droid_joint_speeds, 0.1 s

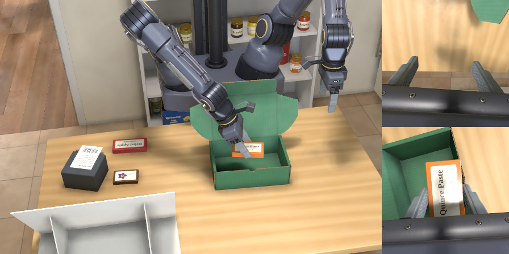R joints 1 45 21 106 -25 23 -41, 472 -1 137, 13 45 -88, 96 -27 1, 55. L joints 13 18 16 101 -27 65 -82, 439 265 260, 0 0 -100, -99 10 0, 88. Torso joints 591. Base. Camera 1670 -325 1218, -78 10 -62, 16 99 -5

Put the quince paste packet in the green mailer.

[-0.07, 0.48, -0.22, 0.08, -0.28, -0.49, -0.16, 0.63, 0.00, 0.00, 0.00, 0.00, 0.00, 0.00, 0.00, 0.20, -0.001, 0.000, 0.000, 0.00]
